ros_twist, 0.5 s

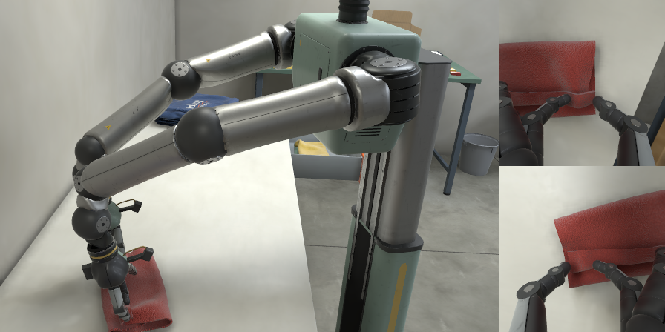R 586 -109 855, -24 -2 -97, 4 100 -3, 33, tips 0 -26 145, 23 103 129, 0 24 146, -23 102 130. L 573 125 857, -23 -1 -97, 3 100 -2, 33, tips 0 26 145, 23 -103 129, 0 -25 147, -23 -100 131. Base. Camera 548 1070 1625, -23 -88 -41, -97 23 5

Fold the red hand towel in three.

right_twist: {linear: {x: -0.002, y: -0.010, z: 0.058}, angular: {x: 0.09, y: -0.09, z: 0.39}}
right_gripper: {position: 0.033}
right_thumb: {thumb_x: 0.000, thumb_y: 0.000, thumb_z: 0.000}
right_index: {index_x: 0.000, index_y: 0.000, index_z: 0.000}
right_middle: {middle_x: 0.000, middle_y: 0.000, middle_z: 0.000}
right_ring: {ring_x: 0.000, ring_y: 0.000, ring_z: 0.000}
left_twist: {linear: {x: -0.002, y: 0.009, z: 0.058}, angular: {x: -0.06, y: -0.09, z: -0.33}}
left_gripper: {position: 0.033}
left_thumb: {thumb_x: 0.000, thumb_y: 0.000, thumb_z: 0.000}
left_index: {index_x: 0.000, index_y: 0.000, index_z: 0.000}
left_middle: {middle_x: 0.000, middle_y: 0.000, middle_z: 0.000}
left_ring: {ring_x: 0.000, ring_y: 0.000, ring_z: 0.000}
cmd_vel: {linear: {x: 0.000, y: 0.000}, angular: {z: 0.000}}
